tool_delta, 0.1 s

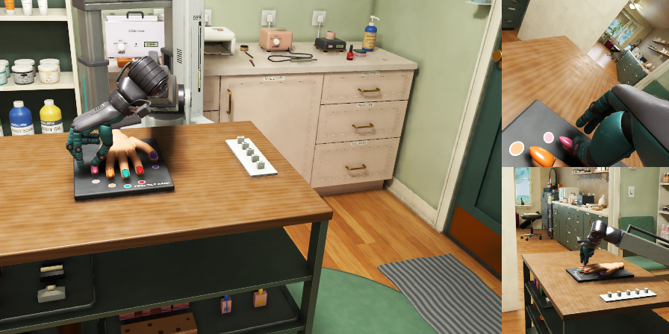R -334 471 960, -14 99 -7, -94 -15 -32, 14, tips 16 35 121, 24 64 123, 7 63 123, -9 31 78, -18 33 70. Camera 524, 3 44 90, 100 -6 0

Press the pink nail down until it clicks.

R500500509500499500505t498494502i500500500m500500500r500500499l500500500
